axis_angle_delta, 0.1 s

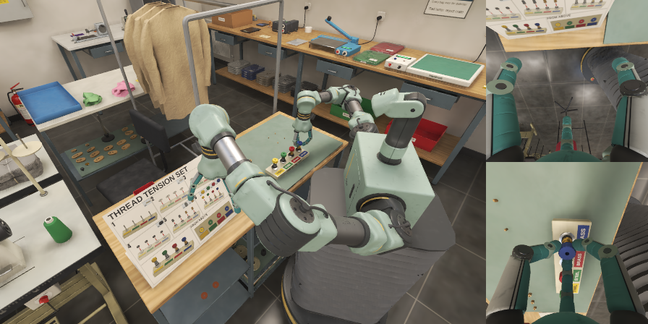R 290 -395 891, 0 0 -100, -50 87 0, 21, tips 0 -18 145, 17 8 146, -16 10 145. L 503 213 1125, 0 0 -100, -9 -100 0, 142, tips 0 82 147, 71 -41 147, -71 -41 147. Base. Camera 306 666 1664, 20 -73 -66, -97 -24 -3

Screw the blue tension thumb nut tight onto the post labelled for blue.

right position: -0.1 0.0 0.1; rotation: 0.00 0.00 -1.00 21.1; gripper: 0.6; thumb: 0.0 1.3 -0.6; index: -2.0 -0.9 -1.1; middle: 1.7 -1.2 -1.1
left position: -0.1 0.0 0.0; rotation: -0.73 -0.68 0.06 0.1
base: 0.0 0.0 0.0
